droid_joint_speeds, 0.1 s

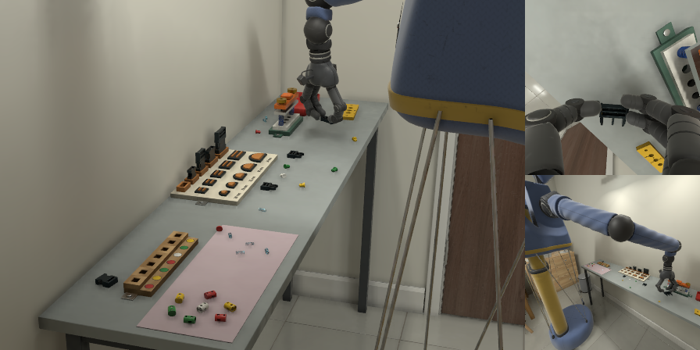R joints 29 71 -42 66 -75 -18 110, 559 -894 51, -9 -12 -99, 83 -55 -1, 33, tips 0 -28 159, 15 21 157, -15 33 161. Torso joints 881. Base. Camera -73 1279 722, 33 -88 -35, -93 -36 1

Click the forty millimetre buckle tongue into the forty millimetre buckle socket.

[-0.07, 0.07, 0.06, 0.12, 0.04, 0.08, 0.10, 0.88, 0.000, 0.000, 0.000, 0.000, 0.000, 0.000, 0.000, 0.000, 0.000, 0.002, 0.000, 0.000, 0.00]
